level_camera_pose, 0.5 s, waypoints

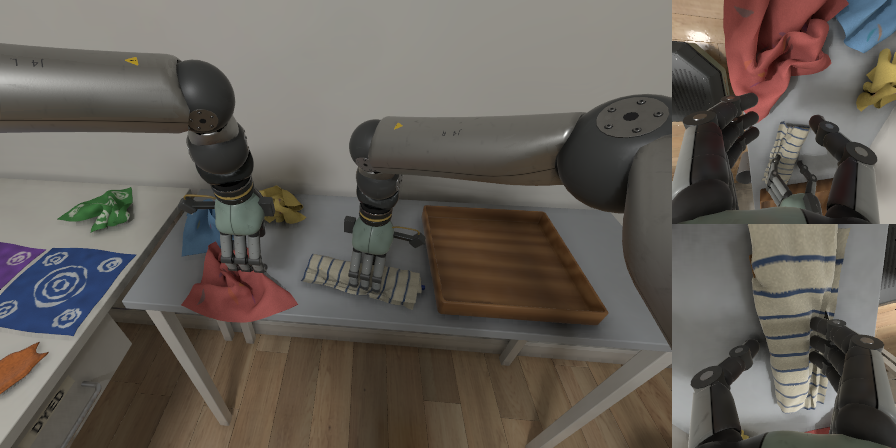R 73 532 463, 0 100 -1, -29 -1 -96, 58, tips 0 -38 145, 23 37 147, 0 37 147, -23 37 147. L -151 433 434, 1 98 18, 9 -18 98, 59, tips 0 39 145, 23 -37 147, 0 -37 146, -23 -38 147. Base. Camera 550, 0 66 76, 100 0 0
R518633366500600499471499404058t500500500i500500500m500500500r500500500 L462608358501598518509482598059t500500500i500500500m500500500r500500500 B500500500

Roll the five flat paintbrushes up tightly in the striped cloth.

R518633364500600499471499404046t500506500i500493500m500493500r500493500 L462608359501598518509482598060
